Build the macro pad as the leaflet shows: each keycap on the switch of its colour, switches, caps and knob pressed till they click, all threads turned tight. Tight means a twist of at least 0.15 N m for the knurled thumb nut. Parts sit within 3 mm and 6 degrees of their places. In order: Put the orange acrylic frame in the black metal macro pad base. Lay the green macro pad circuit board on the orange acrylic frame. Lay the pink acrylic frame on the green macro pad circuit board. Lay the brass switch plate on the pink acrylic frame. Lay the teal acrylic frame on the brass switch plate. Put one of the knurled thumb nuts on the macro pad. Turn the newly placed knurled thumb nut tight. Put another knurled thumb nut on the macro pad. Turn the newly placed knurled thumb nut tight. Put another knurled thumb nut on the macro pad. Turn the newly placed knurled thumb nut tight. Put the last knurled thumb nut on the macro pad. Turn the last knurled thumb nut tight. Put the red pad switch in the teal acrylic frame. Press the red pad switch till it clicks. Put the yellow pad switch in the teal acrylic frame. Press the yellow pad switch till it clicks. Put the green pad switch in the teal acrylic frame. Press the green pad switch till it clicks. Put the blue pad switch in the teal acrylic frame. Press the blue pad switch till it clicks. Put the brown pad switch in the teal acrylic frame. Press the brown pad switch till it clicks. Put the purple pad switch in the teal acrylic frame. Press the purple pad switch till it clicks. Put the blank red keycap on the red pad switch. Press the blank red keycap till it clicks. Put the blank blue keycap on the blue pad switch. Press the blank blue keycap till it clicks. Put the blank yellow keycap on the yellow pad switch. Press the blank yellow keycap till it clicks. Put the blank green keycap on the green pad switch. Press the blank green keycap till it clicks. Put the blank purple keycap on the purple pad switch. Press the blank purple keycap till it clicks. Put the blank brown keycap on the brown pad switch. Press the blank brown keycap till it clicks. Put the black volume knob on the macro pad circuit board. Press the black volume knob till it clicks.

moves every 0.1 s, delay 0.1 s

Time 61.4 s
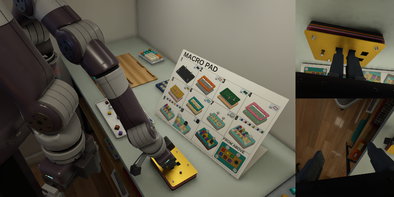C539 R466611313500600500541500591094e433493317 L521661364540589523449501586012e461557377

L499501500500500499500
L499499499500500498500
L499500499
L499501500
L499502501
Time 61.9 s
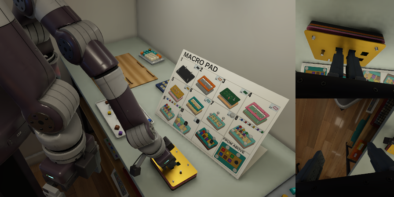C539 R466611313500600500541500591094e433493317 L521661364541588523449501586012e461557377

L500502502
hold
L500503503
L500503502
L499503501
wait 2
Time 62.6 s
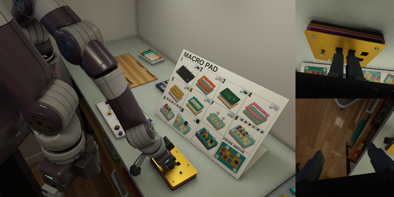C539 R466611313500600500541500591094e433493317 L521661364542588523449502586012e461557377

hold
L498501501500500499500
L497499501500501498500
L498500501
L499501501
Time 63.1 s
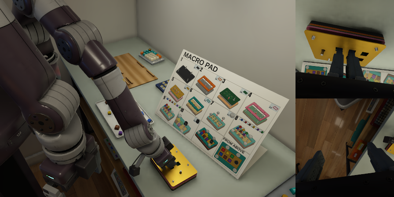C539 R466611313500600500541500591094e433493317 L521661364543587522450503587012e460557378

L500500500
L501499500
L501499500
L502499500
L501500500
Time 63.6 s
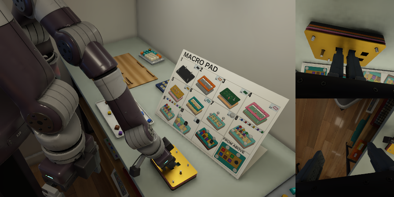C539 R466611313500600500541500591094e433493317 L521661364543587523450502586012e460558377

L500500500
hold
L499499500500500500500
hold
hold
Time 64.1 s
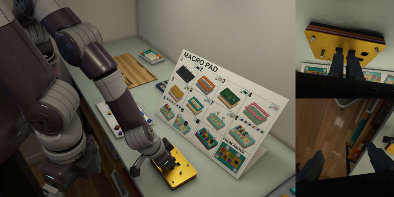C539 R466611313500600500541500591094e433493317 L521662364543587523450502586012e460558377

L499500500500500499500
L499501500499501498500
hold
hold
L500500500500500500510
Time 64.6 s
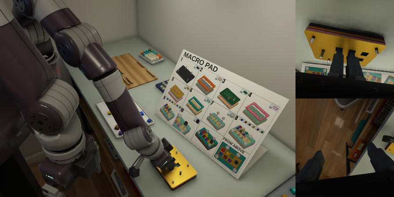C539 R466611313500600500541500591094e433493317 L521662364544587522450503587012e460559378

L500500500500500500505
hold
L499499501
L499497501
L499486502
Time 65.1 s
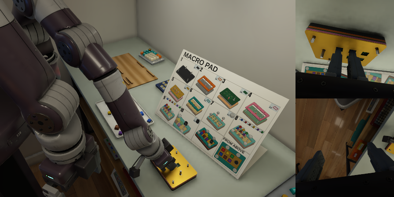C539 R466611313500600500541500591094e433493317 L521662364544587522450503587017e460558378

L496475505
L488474521501499503500
L480480539501499506500
L475490550501499507500
L472498554502499508500
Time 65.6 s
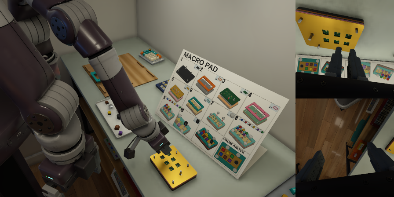C539 R466611313500600500541500591094e433493317 L514652378538589523449500586017e456544386

L471500556502498508500
L471500556501498508500
L470500556501499509500
L469500556501499509500
L470500555501498509500
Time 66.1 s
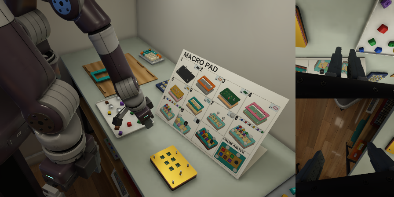C539 R466611313500600500541500591094e433493317 L499652408524594524449491585017e454536402

L470501555500498509500
L471500554499499509500
L470499554499499508500
L470500554499499508500
L471500553498499508500
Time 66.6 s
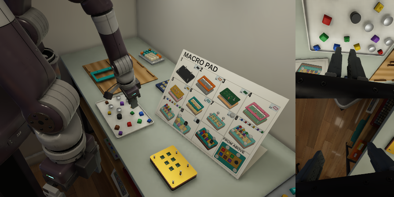C539 R466611313500600500541500591094e433493317 L484652437509597522449486585017e454531421

L470500553497499507500
L471499554496499506500
L472499553496499505500
L472500553495500505500
L472499553495500503500
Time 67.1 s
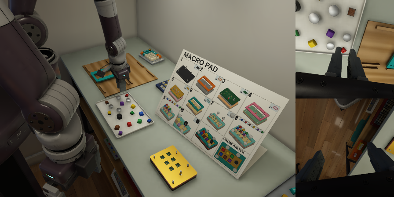C539 R466611313500600500541500591094e433493317 L469653466499599513450488586017e455528448

L473499551495499502500
L479499540497500501500
L484500529498500501500
L488499524498500500500
L489498522498500500500
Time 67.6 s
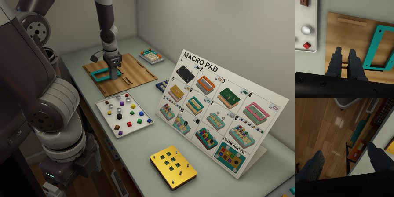C539 R466611313500600500541500591094e433493317 L458653486498600506450494586017e451527471

L489499522499500500500
L488499524498500500500
L489498525497500499500
L490498524497500498500
L490500522498500498500
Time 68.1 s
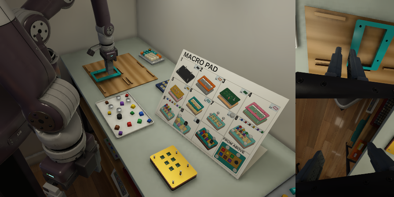C539 R466611313500600500541500591094e433493317 L452653499499600502450498586017e443528480

L491507516
L494512511
L497509505500500500500
hold
L499499499
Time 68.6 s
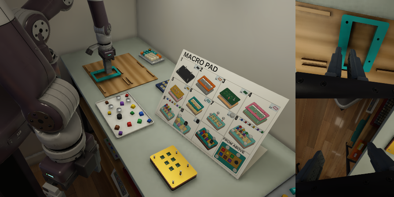C539 R466611313500600500541500591094e433493317 L449657504500600500450500586017e440533483

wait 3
L499499499
hold
hold
L499499498500500500519
L499503496500499499500
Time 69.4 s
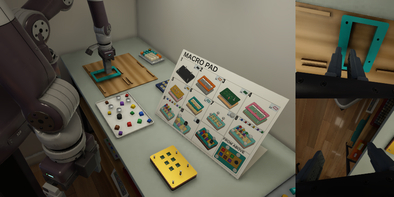C539 R466611313500600500541500591094e433493317 L449657504500600500450500586032e440533483

L499507494
L499509495500499500500
L499509497
L499509499
L500509499
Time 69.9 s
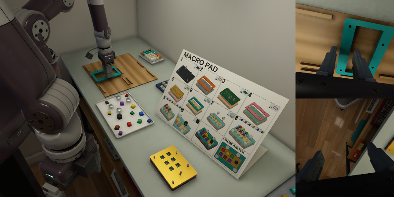C539 R466611313500600500541500591094e433493317 L449662502500600500449500586036e441537485

L500508499
L499506499
hold
hold
hold
L499499499500500500464
